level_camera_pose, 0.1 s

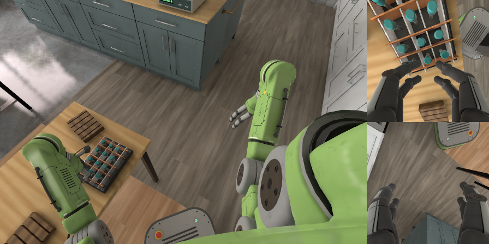R 277 619 397, 0 100 0, -99 0 -14, 126, tips 18 -74 147, 18 74 147, -18 74 147, -18 -74 147. L -418 741 215, 0 100 0, 68 0 -73, 29, tips 19 23 146, 18 -22 147, -18 -21 147, -18 22 147. Base. Camera 1592, 0 84 54, 100 0 0
R569655349500600500401500486126t500500500i500500500m500500500r500500500 L396685304500600500568500427029t500500500i500500500m500500500r500500500 B500500500

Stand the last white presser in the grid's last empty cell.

L396673306500600500568500427057t500515500i500485500m500484500r500516500
